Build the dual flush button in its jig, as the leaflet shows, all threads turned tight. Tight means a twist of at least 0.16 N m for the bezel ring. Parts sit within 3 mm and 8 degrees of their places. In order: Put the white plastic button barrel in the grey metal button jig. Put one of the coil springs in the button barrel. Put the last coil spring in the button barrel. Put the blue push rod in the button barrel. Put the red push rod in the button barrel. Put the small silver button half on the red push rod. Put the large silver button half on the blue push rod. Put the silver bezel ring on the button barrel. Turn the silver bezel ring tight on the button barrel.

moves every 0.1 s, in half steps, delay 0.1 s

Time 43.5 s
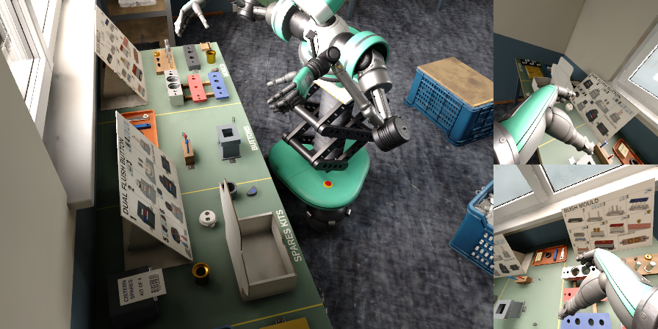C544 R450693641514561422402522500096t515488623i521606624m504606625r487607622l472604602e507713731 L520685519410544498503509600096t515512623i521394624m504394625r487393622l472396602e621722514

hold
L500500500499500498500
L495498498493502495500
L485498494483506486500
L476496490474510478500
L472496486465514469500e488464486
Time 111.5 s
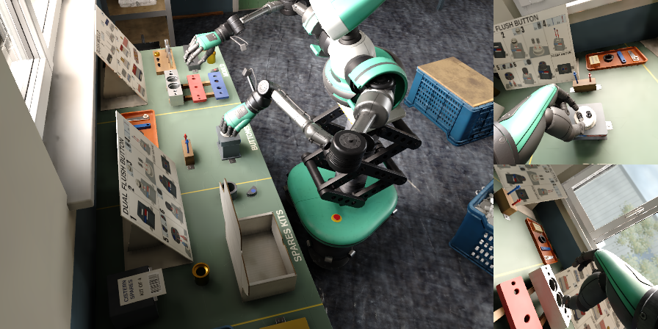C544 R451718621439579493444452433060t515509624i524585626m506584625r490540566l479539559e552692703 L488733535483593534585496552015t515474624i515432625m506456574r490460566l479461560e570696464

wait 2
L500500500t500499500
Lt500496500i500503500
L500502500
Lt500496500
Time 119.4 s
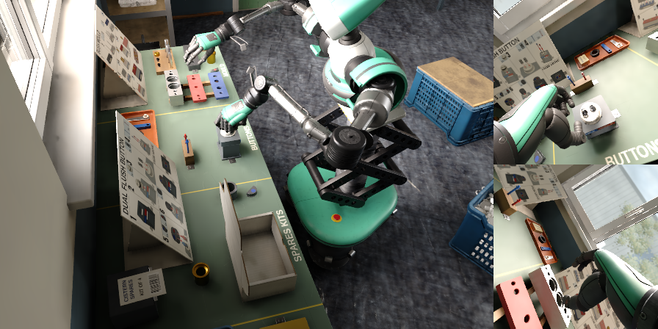C544 R451718621439579493444452433060t515509624i524585626m506584625r490540566l479539559e552693703 L489731533496599516596500528014t517474606i517433607m506456574r490460566l478461559e569692465

Lm500500501r500500501
L500500500r499500500
L496506505499500503500
L491514512498500505500
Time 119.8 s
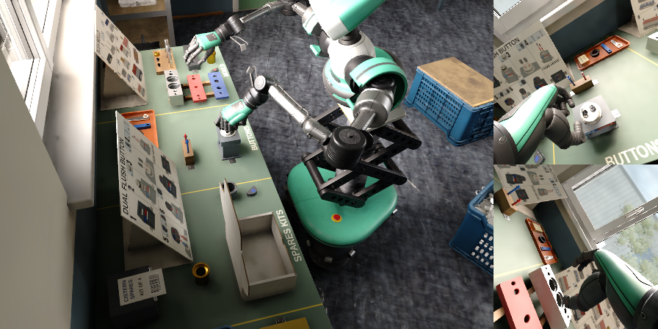C544 R451718621439579493444452433060t515509624i524585626m506584625r490540566l479539559e552693703 L489731533496599516596500528017t517475606i517431607m506456574r490460566l479461560e569692465

L490520515499500507500
L492520511
L496518505
L498516501
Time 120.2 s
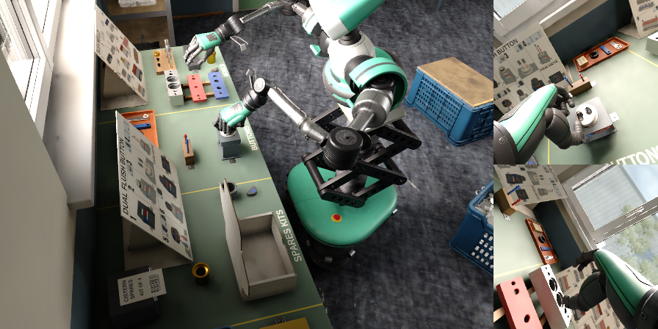C544 R451718621439579493444452433060t515509624i524585626m506584625r490540566l479539559e552693703 L487735535492598516596503528017t517475606i517431607m506456574r490460566l479461560e567695466

hold
hold
hold
L502500499
L502502499
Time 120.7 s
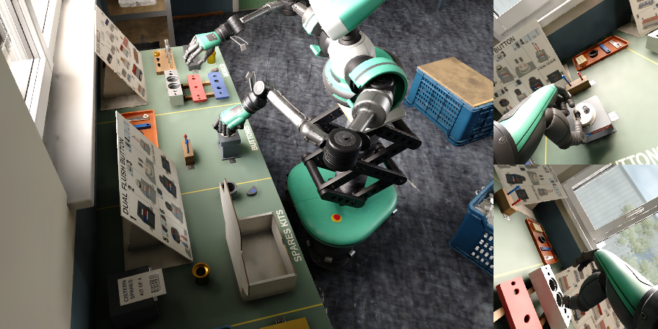C544 R451718621439579493444452433060t515509624i524585626m506584625r490540566l479539559e552693703 L487737535492598516596503528017t517475606i517431607m506456574r490460566l479461560e567695466

L500504500
L500506500
L500506500
L500506500
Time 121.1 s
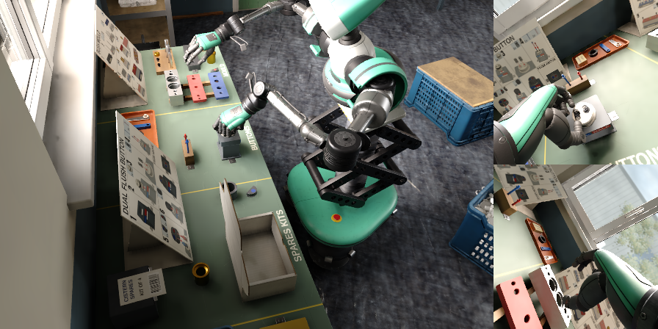C544 R451718621439579493444452433060t515509624i524585626m506584625r490540566l479539559e552693703 L487738535492598516596503528017t517475606i517431607m506456574r490460566l479461560e567696466

L500506500
L500500500
hold
hold
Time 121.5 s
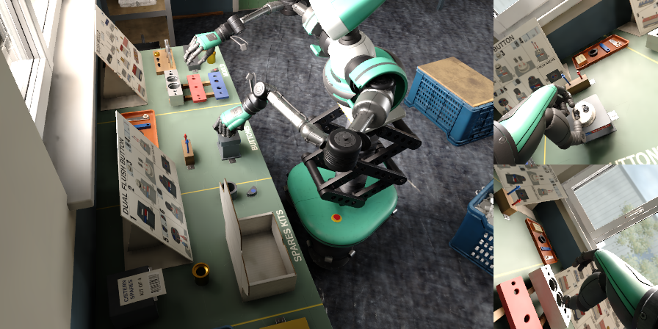C544 R451718621439579493444452433060t515509624i524585626m506584625r490540566l479539559e552693703 L487738535492598516596503528017t517475606i517431607m506456574r490460566l479461560e568696466

Lt501500501
hold
hold
L501498502494500497500
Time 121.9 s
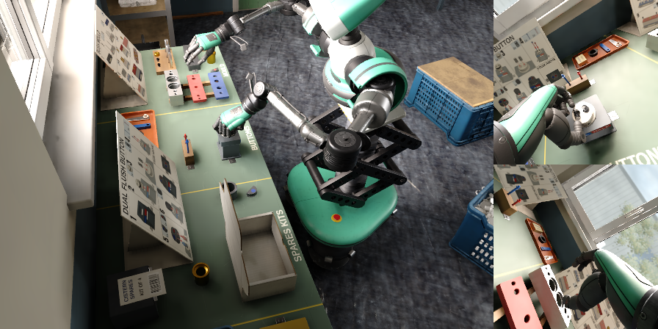C544 R451718621439579493444452433060t515509624i524585626m506584625r490540566l479539559e552693703 L487738535492598516596503528017t517475606i517431607m506456574r490460566l479461560e568696466

L499498503487502493500
L498500505483502491500
L500500504485502490500
L502500503491502491500
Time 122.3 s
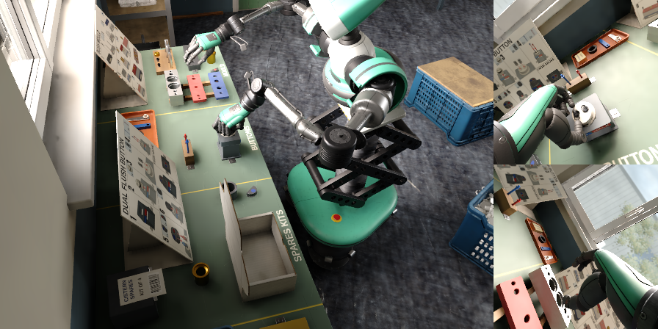C544 R451718621439579493444452433060t515509624i524585626m506584625r490540566l479539559e552693703 L487738536498600507596501526017t517475607i517431607m506456574r490460566l479461560e563694469

L500500500
Lt499500499
hold
Lt500497500i500502501
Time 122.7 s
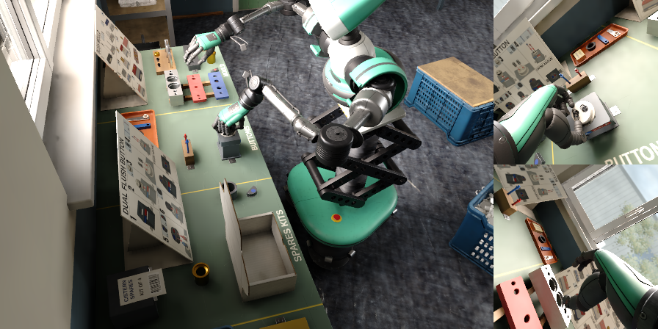C544 R451718621439579493444452433060t515509624i524585626m506584625r490540566l479539559e552693703 L487738536499600505597499526017t517475606i517431607m506456574r490460566l479461560e562694470

Lt500496500i500504500
Lt501496500i501505500
Li501505500
Lt500498500i500505500
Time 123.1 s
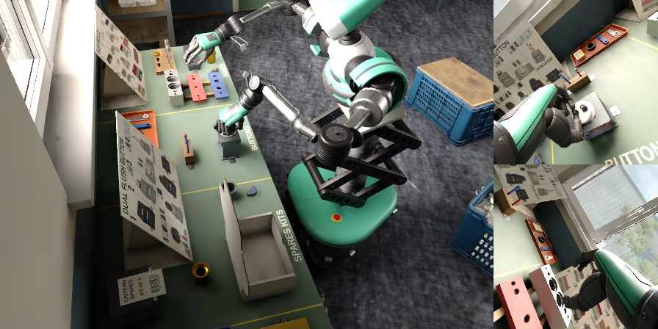C544 R451718621439579493444452433060t515509624i524585626m506584625r490540566l479539559e552693703 L487738536499600505597499526011t517471606i518435607m506456574r490460566l479461560e562694470

Li500505500
Lt500498500i500505500
Lt500501499i500501499
L500502500t500498498i500502498m500500498r500500498l500499498
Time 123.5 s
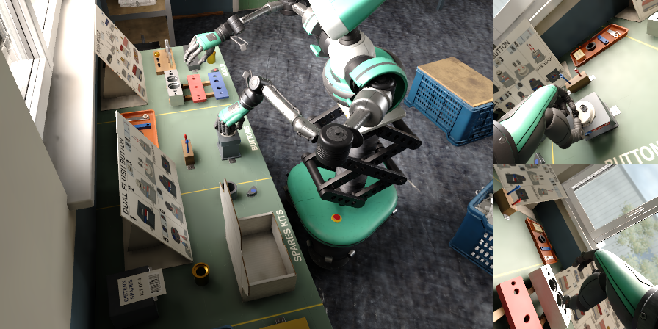C544 R451718621439579493444452433060t515509624i524585626m506584625r490540566l479539559e552693703 L487738536499600505597499526007t517470607i518439608m506456574r490460566l479461560e562694469

Lm500500497r500500497l500500497
Lt501496499i501503499m500500497
Lm500500497r500500497l501500497
L500502500m500500497r500500497
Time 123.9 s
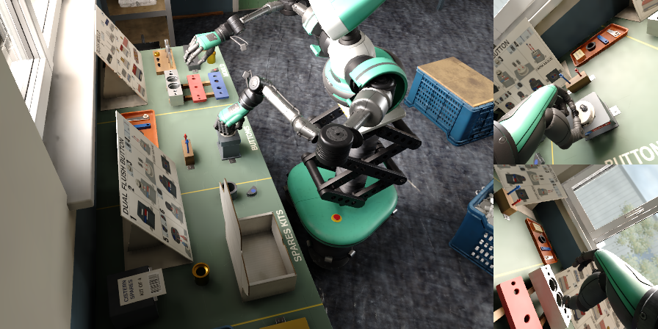C544 R451718621439579493444452433060t515509624i524585626m506584625r490540566l479539559e552693703 L487738536499600505597499526006t518469606i518439607m506456571r490460563l479461557e562694470

Li500504499m500500497l501499498
Lm500500497r500500497l500500498
hold
Lt499499499m500500497r500499498l500499498
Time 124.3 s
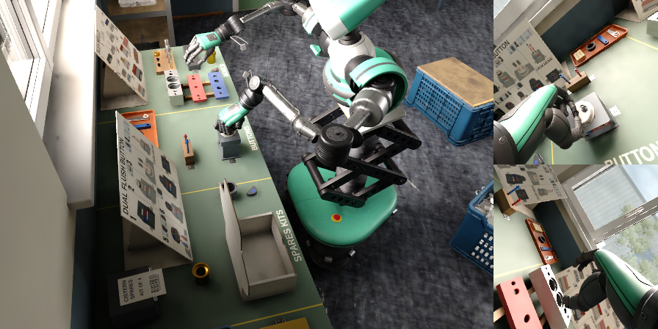C544 R451718621439579493444452433060t515509624i524585626m506584625r490540566l479539559e552693703 L487738536499600505597500526006t519468606i518439607m506456567r490460560l479460554e562694470

L502502499
hold
Lm500499499r500499499
hold
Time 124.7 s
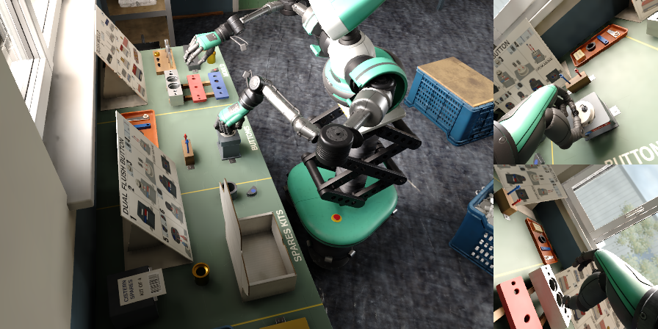C544 R451718621439579493444452433060t515509624i524585626m506584625r490540566l479539559e552693703 L487738536499600505597500526006t518468606i518439608m506456565r490459558l479459553e562694469

hold
L500494500
L502486499
L500478500
L501474502
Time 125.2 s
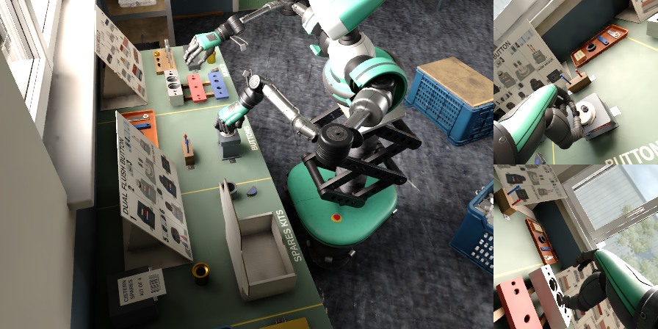C544 R451718621439579493444452433060t515509624i524585626m506584625r490540566l479539559e552693703 L487736535499600505597499526006t518468606i518439608m506455564r490459558l479459552e562694470

L499462510499498503500
L492456523499498507500
L476470559500496516500
L461494593500492521500e434498562
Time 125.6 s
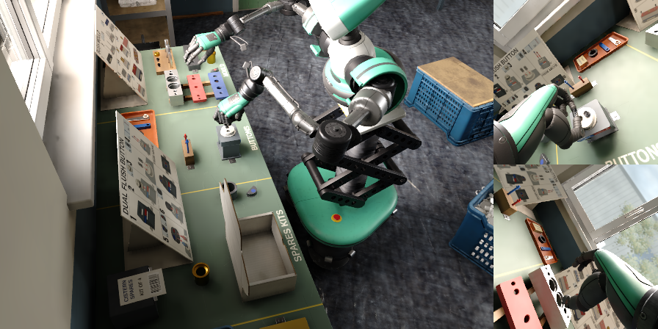C544 R451718621439579493444452433060t515509624i524585626m506584625r490540566l479539559e552693703 L486729539496600505596503527006t518468606i518439608m506455564r490459558l479459552e560692471

L455528612498490517500e420508586
L453554612496492509500e422518599
L457582602494492497500e432530604
L459594590494492490500e445534607
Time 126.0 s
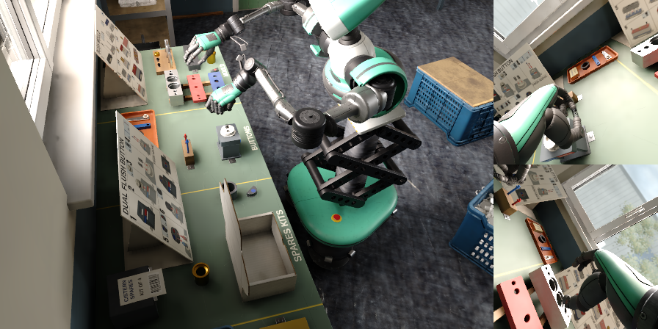C544 R451718621439579494444452433060t515509624i524585626m506584625r490540566l479539559e552693703 L475738563488599502594511533006t518468606i518439608m506455564r490459558l479459552e542694492

L466598574495494487500e461538598
L473596559496496489500e474540581
L485584534498498492500e488536553
L493568513e498530524
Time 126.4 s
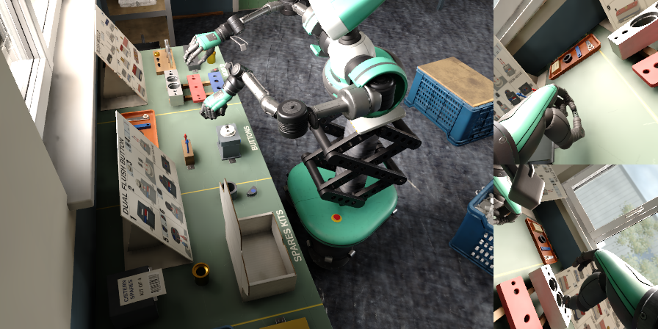C544 R451718621439579493444452433060t515509624i524585626m506584625r490540566l479539559e552692703 L470755575495600498593505536006t518468606i518439608m506455564r490459558l479459552e537700507

L498540501
hold
hold
hold
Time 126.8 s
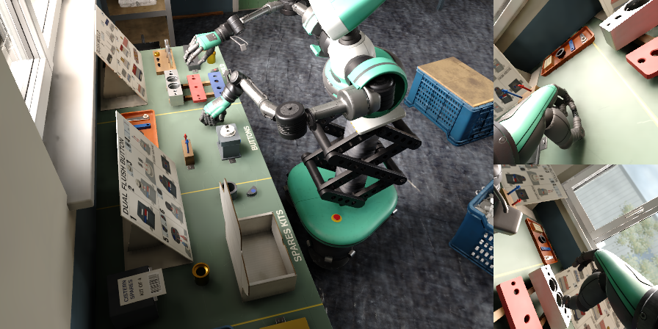C544 R451718621439579493444452433060t515509624i524585626m506584625r490540566l479539559e552692703 L470762576496600499593504536006t518468606i518439608m506455564r490459558l479459552e537704510

hold
L502504499
L502506499
L502506499t499499500i501505497r500499499
L499504498
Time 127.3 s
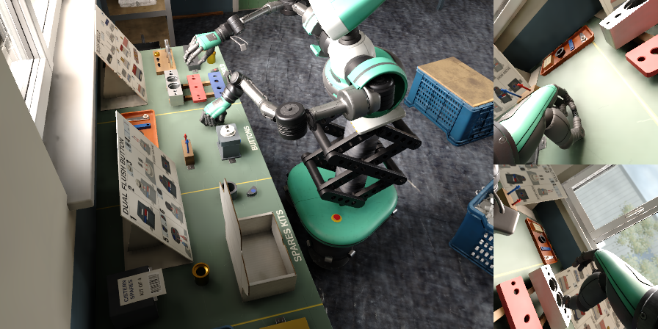C544 R451718621439579493444452433060t515509624i524585626m506584625r490540566l479539559e552692703 L470763575496600499593504535006t518468606i518439608m506455564r490458558l479459552e537705510

L500504500
L500500500
hold
hold
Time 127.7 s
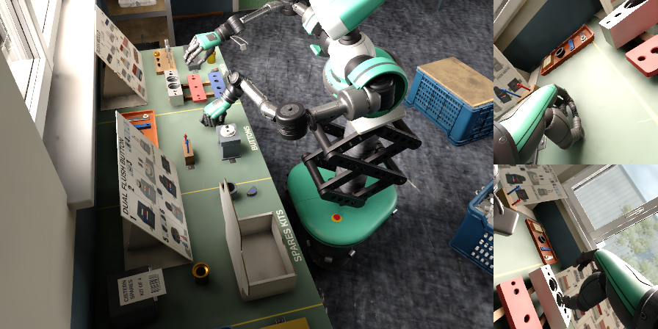C544 R451718621439579493444452433060t515509624i524585626m506584625r490540566l479539559e552692703 L470763575496600499593504536006t518468606i518439608m506455564r490458557l479459552e537705510

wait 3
Li501504498
Lt500499500i500502499
Lt500501500i500499500
Lt500502500
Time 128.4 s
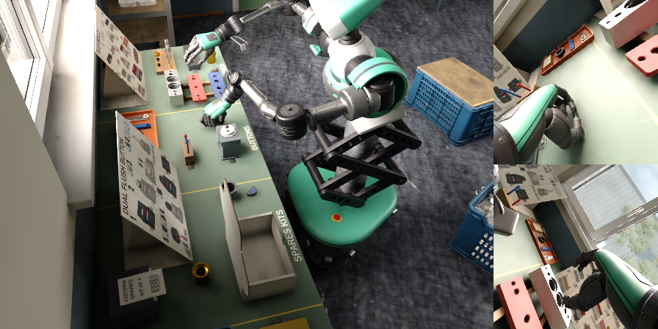C544 R451718621439579493444452433060t515509624i524585626m506584625r490540566l479539559e552692703 L470763575496600499593504536007t518468606i518438608m506455564r490458557l479459552e537705510

Lt500503500i500498500
Lt500503500i500497500
Lt499506502i499494500m500500501r500500501l500500501
Lt499508501i499493500m500501505r500501504l500500503
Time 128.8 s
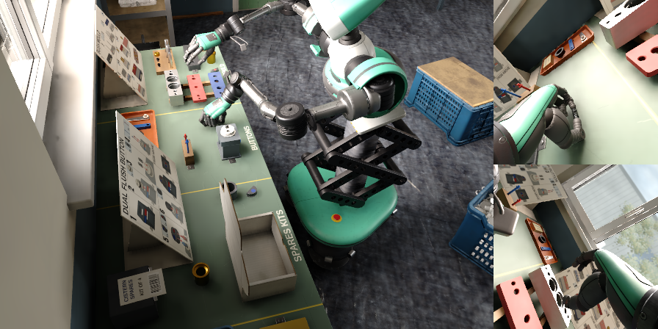C544 R451718621439579493444452433060t515509624i524585626m506584625r490540566l479539559e552692703 L470763575496600499593504536011t518471606i518436608m506455564r490458557l479459552e537705510

Lt499509501m500500506l500501503
Lm500500506l500501503
Lt500505501m500500505r500500502l500500503
Lt500503501r500500502
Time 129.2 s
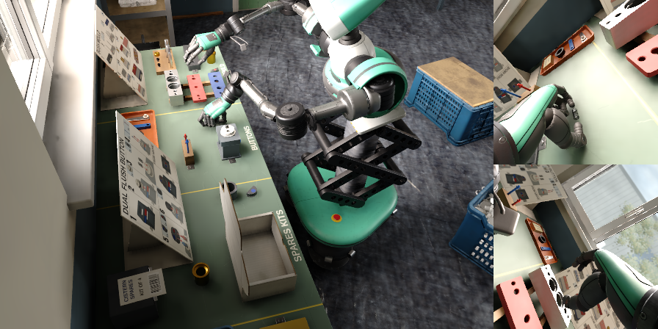C544 R451718621439579493444452433060t515509624i524585626m506584625r490540566l479539559e552692703 L470763575496600499593504536021t516479606i517430608m506456571r490459561l478460556e537705510

Lt500502500l500500502
Lt500501500m500500501r500500502
L500500500t500499500
Lt501499500r500500502l501500501
hold
Lt501499501r500501501l500501501
Lt500499501r500501501l500501501
L500498500t500499501
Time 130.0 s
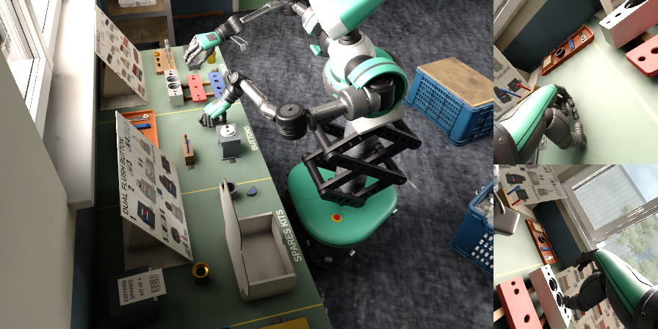C544 R451718621439579493444452433060t515509624i524585626m506584625r490540566l479539559e552692703 L470763575496600499593504535021t517479606i517429608m506456574r490459565l479461559e537705510

L500488500
L502474499498500501500t500499500
L503462501496510505500t500498500
L506460503491524509500
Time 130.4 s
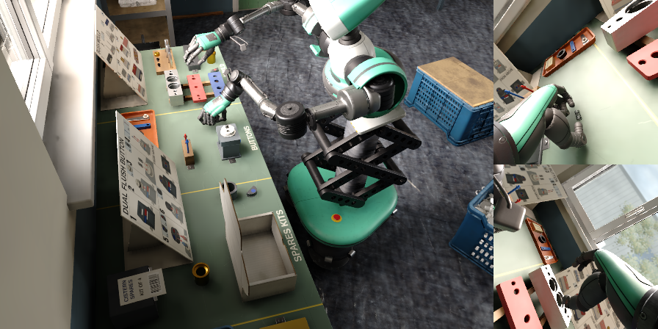C544 R451718621439579493444452433060t515509624i524585626m506584625r490540566l479539559e552692703 L470759575496600498594505535020t517478607i517429608m506456574r490460566l479461560e537704510

L509468504486542515500
L512478505480554518500e510474460
L512484505477562520500e512472456
L512484505475566521500e516472454
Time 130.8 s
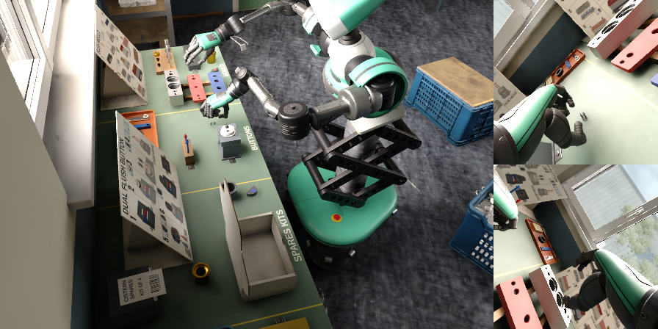C544 R451718621439579493444452433060t515509624i524585626m506584625r490540566l479539559e552692703 L471754576483598490598517504019t517476607i517429608m506456574r490460566l479461560e538699504

L515486506472566520500e517474456
L515486506470564519500e514470464
L513486507465562515500e512464473
L512486505461560513500e510458481
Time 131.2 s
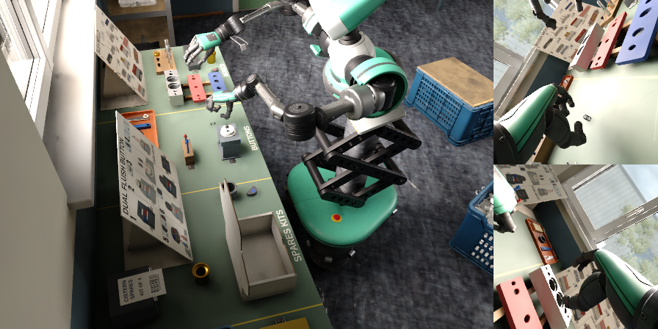C544 R451718621439579493444452433060t515509624i524585626m506584625r490540566l479539559e552692703 L474751577463591483586526456019t517476607i517429608m506456574r490460566l479461560e541694495

L512486505458558512500e508454489
L515488506458556512500e506448494
L509492504458554510500e504450503
L505502502458550510500e503454505
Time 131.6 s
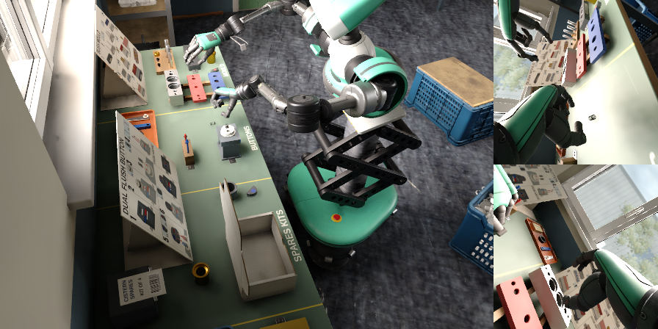C544 R451718621439579493444452433060t515509624i524585626m506584625r490540566l479539559e552692703 L476748578445580476554511416019t517476607i517429608m506456574r490460566l479461560e542682493

L496522497470534508500
L490542494486518503500
L490536494496506500500
L494516497
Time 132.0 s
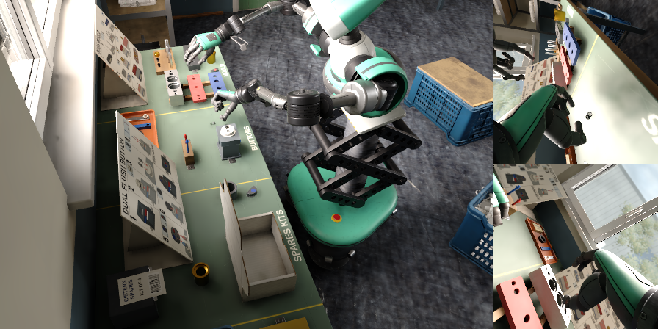C544 R451718621439579493444452433060t515509624i524585626m506584625r490540566l479539559e552692703 L474753577438574475538501408019t517476607i517429608m506456574r490460566l479461560e542680494

hold
hold
hold
hold
L485512494502504499500t500498500i500501500
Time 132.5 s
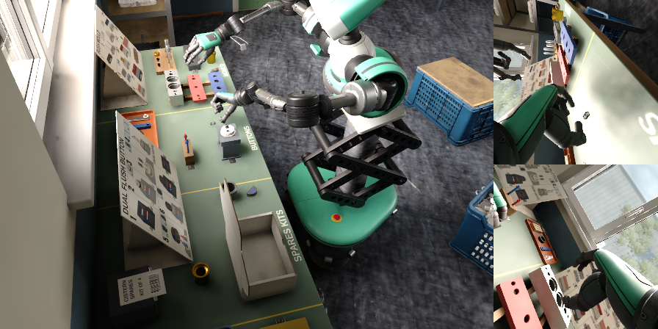C544 R451718621439579493444452433060t515509624i524585626m506584625r490540566l479539559e552692703 L474754577438574474538500408019t517476607i517429608m506456574r490460566l479461560e542682495

L473524492503508501500t500498499i500503499m500500499r500500499l500500499
L473532492503508501500i500502500m500501500r499500500
L485528497t500500499
L496518500t500497499i500503499m500500498r500500499l501499499
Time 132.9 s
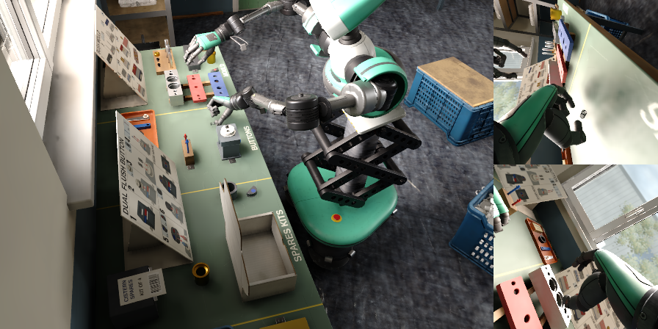C544 R451718621439579493444452433060t515509624i524585626m506584625r490540566l479539559e552692703 L469759576437575478534502406015t517474606i517432608m506457574r490460565l478461559e541686495

Lt500501500i500501500m500500501r500500501l501500500
Lt500499500i500503499m500500499r500500499
Lt500500501i500500501m500500502r500500501l500500501
Lt500499500i500501500m500499500
L500502500i500499500m500500501
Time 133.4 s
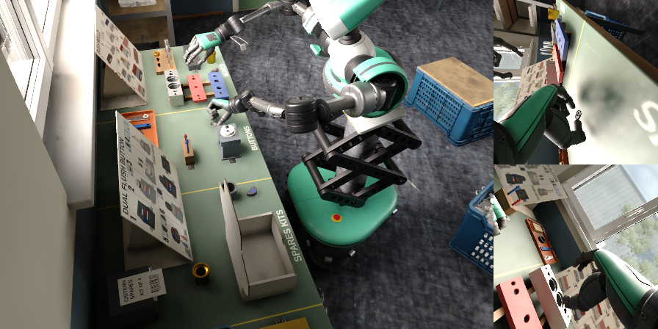C544 R451718621439579493444452433060t515509624i524585626m506584625r490540566l479539559e552692703 L469760576437574479534502406013t517473606i517434607m506457574r490460566l479461559e541687495

L500504500
L500506500
L500504500
L500504500t500500501
